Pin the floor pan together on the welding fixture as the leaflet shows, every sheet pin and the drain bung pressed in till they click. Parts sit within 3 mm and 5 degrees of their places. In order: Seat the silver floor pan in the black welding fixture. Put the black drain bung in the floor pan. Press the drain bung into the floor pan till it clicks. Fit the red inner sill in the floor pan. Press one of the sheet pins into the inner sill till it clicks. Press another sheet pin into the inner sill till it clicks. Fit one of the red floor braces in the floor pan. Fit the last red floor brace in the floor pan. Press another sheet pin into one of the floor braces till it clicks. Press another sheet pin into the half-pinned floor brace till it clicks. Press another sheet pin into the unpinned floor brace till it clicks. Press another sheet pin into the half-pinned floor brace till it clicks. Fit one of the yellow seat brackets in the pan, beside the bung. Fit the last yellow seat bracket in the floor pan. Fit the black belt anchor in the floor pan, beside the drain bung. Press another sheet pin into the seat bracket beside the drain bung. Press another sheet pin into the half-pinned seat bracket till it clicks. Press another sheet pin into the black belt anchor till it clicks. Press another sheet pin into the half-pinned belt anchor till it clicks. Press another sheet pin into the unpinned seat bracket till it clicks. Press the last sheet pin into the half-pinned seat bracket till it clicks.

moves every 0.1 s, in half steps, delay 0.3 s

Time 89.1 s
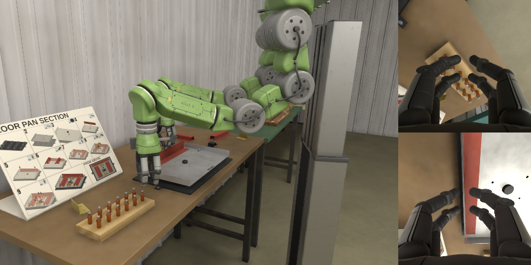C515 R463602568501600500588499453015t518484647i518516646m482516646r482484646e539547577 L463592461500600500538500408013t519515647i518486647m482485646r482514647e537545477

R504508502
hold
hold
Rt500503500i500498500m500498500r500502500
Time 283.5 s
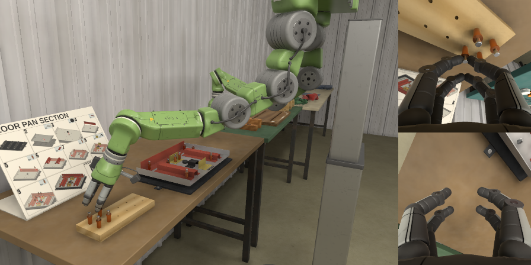C515 R524592627500600500403500474043t519470647i518530647m482529646r482471646e590551593 L426604446458591501499501400004t518511646i518490646m482494646r482506646e525540474

L508454554
L513476592
L518492610e527518546
L521498611500498500500e528518544
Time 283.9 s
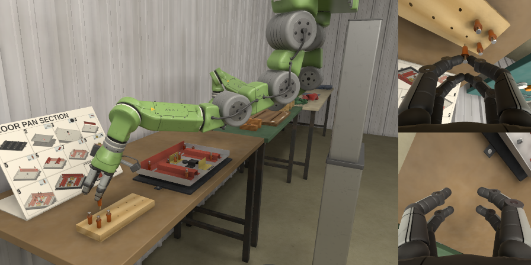C515 R524592627500600500403500474043t519470647i518530647m482529646r482471646e590551593 L426595448457590501500500400004t518511646i518490646m482494646r482506646e525539475

L527500609e532516541
L531498609e533514537
L539498606
L545500602501500498500
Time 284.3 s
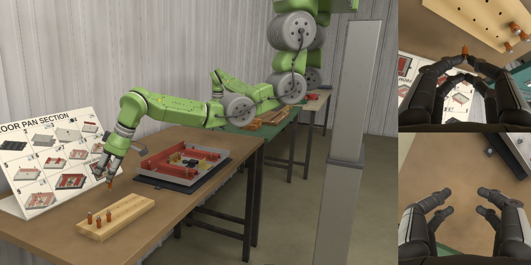C515 R524592628500600500403500474043t519470647i518530647m482529646r482471646e590551593 L429592469457590500500500400004t518511646i518490646m482494646r482506646e531542484

L550500601
L554498598500498500500
L562500595
L568500591
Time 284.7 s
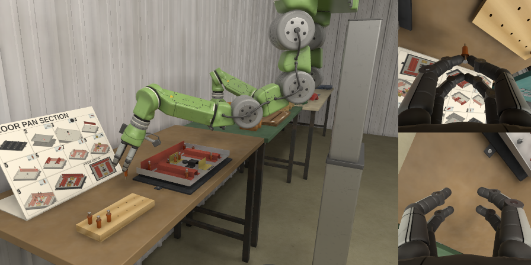C515 R524592627500600500403500474043t519470647i518530647m482529646r482471646e590550593 L436592492458591499501500400004t518511646i518490646m482494646r482506646e540545492

L573500585503500499500
L576500579
L581500577
L585500573501498498500
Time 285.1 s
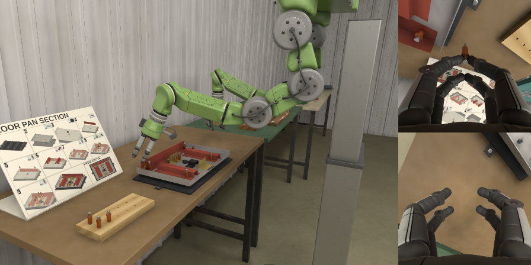C515 R524592628500600500403500474043t519470647i518530647m482529646r482471646e590550593 L449592513457590498502499400004t518511646i518490646m482494646r482506646e550546496

L590500568t500496498
L592500563
L591506555
L586516548
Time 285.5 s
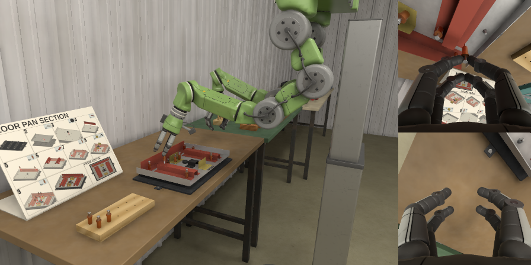C515 R524592628500600500403500474043t519470647i518530647m482529646r482471646e590550593 L466592531457590499503500400004t518511646i518490646m482494646r482506646e561546496

L556534532
L525546514501500498500
L507532503
hold
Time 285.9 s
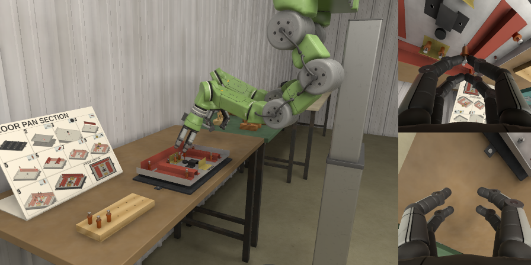C515 R525592628500600500403500474043t519470647i518530647m482529646r482471646e590550593 L487594544457590498504500400004t518510646i518490646m482494646r482506646e569546492

L501500498500500500500
hold
hold
hold
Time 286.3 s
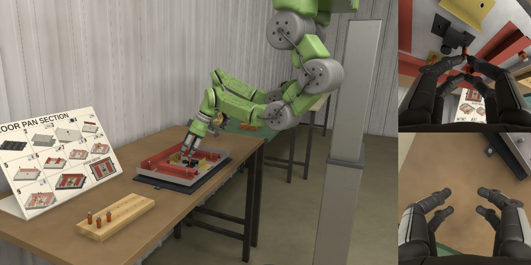C515 R524592628500600500403500474043t519470647i518530647m482529646r482471646e590550593 L488600545458591498504500400004t518510646i518490646m482494646r482506646e569547492

hold
hold
hold
L505502498
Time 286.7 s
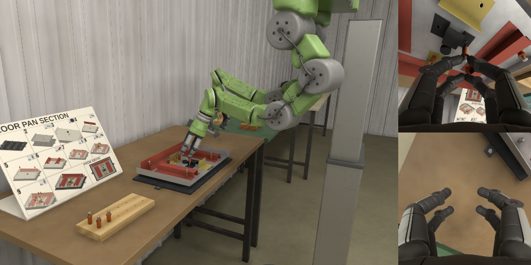C515 R524592628500600500403500474043t519470647i518530647m482529646r482471646e590550593 L488600545458591498504500400004t518510646i518490646m482494646r482506646e569547492

L508504497
L505504498
L501504498
L498504499
L498506499
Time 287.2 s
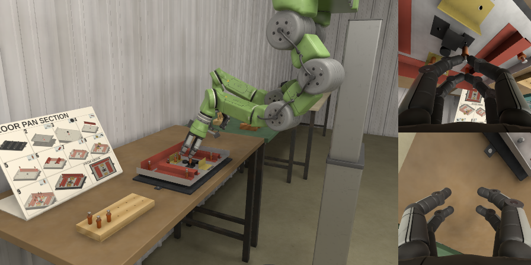C515 R524592628500600500403500474043t519470647i518530647m482529646r482471646e590550593 L489601545458591498504500400004t518510646i518490646m482494646r482506646e570547492

L500506500
L503506499
L503504499
hold
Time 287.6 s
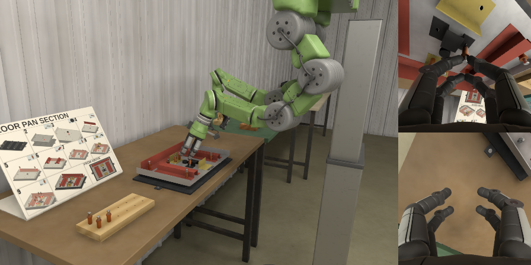C515 R524592628500600500403500474043t519470647i518530647m482529646r482471646e590550593 L488602545458591498504500400004t518510646i518490646m482494646r482506646e569548492

hold
L503504499t500494498i500507498m500510496r500491496
L503508499t500489495i500514494m500516492r500484492
L503512499t500485493i500521490m500523488r500477488
L503514499m500523487
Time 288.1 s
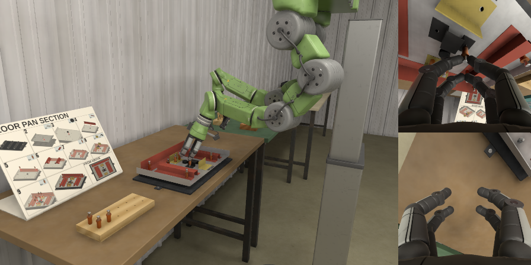C515 R524592628500600500403500474043t519470647i518530647m482529646r482471646e590550593 L488603545458591498504500400004t518510646i518490646m482494646r482506646e570548492

L504516495i500521490r500477488
L504520495t501486493
Li500520490
Li500521489
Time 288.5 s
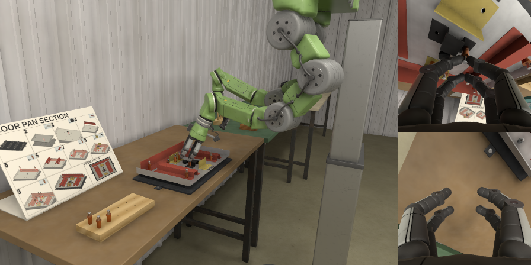C515 R525592628500600500403500474043t519470647i518530647m482529646r482471646e590550593 L488604545458591498504500400002t518509645i518491646m482495646r482505646e570548492

hold
L505518494
L505516494
L504510495
L503500497
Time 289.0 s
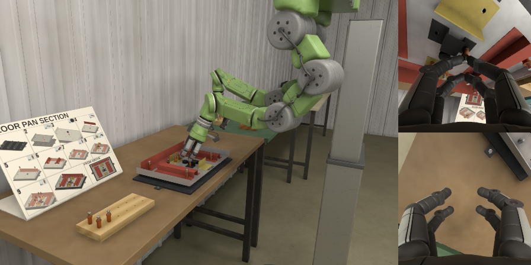C515 R525592628500600500403500474043t519470647i518530647m482529646r482471646e590550593 L488605545458591499504500400002t518509645i518491645m482495646r482505646e569548492

L503496497
L503492499500500500500
hold
hold
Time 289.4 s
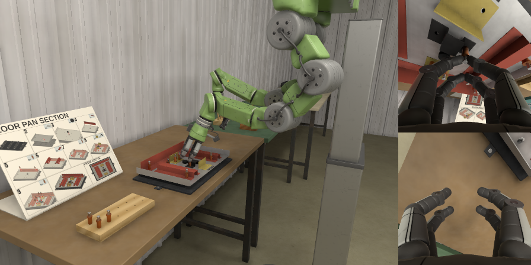C515 R524593628500600500403500474043t519470647i518530647m482529646r482471646e590551593 L488604545458591498504500400002t518509646i518491645m482495646r482505646e569548492

L503494499t500489495i500516493m500517491r500483491
L503498499t500496499i500506498m500506498r500494498
Lt500501500i500499500m500499500r500501500
Lt500501500m500499500r500501500
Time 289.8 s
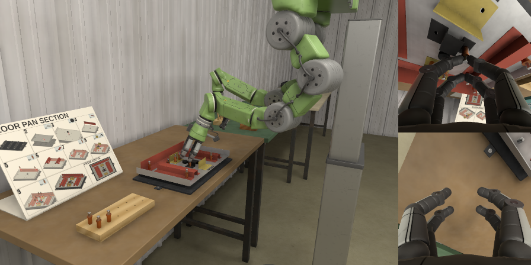C515 R524592628500600500403500474043t519470647i518530647m482529646r482471646e590551593 L488604545458591498504500400002t519509646i518491645m482495646r482505646e570548492

Lt500502499i500498499m500499499r500502499
Lt500502499i500498499m500498499r500502499
Lt500503500i500497500m500498500r500502500
Lt500502500m500498500r500502500
Li500499500m500495500r500505500
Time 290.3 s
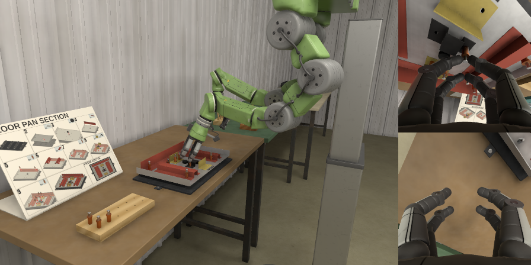C515 R524592628500600500403500474043t519470647i518530647m482529646r482471646e590550593 L488604545458591498504500400008t518513646i518489645m482492646r482508646e570548492

Lt500499500i500500501m500495500r500505500
Lt500500501i500499501
hold
Lm500498500
Lm500499500
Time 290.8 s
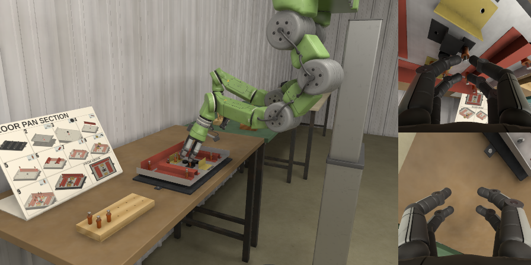C515 R524592628500600500403500474043t519470647i518530647m482529646r482471646e590550593 L489604545458591498504500400011t518514646i518487646m482488646r482513646e570548492

L498486495
L490466489
L469462477t500501500i500498500m500499500r500502500
L439476456
L421492441500502500500i500499500
